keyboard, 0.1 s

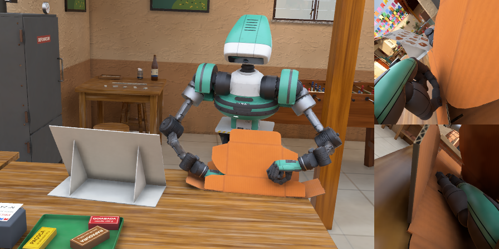R 202 734 1605, 40 92 -6, 91 -40 -8, 31, tips 56 103 75, 27 144 96, 4 154 101, -18 145 97, -40 123 85. L 371 639 1522, -39 92 8, 90 40 -19, 0, tips 17 -40 106, 19 -51 107, 6 -45 63, -10 -43 56, -22 -42 51. Base. Camera 1461, 1 26 97, 100 -4 0

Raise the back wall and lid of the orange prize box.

R> x15 index 0 -1 1 middle 0 0 1
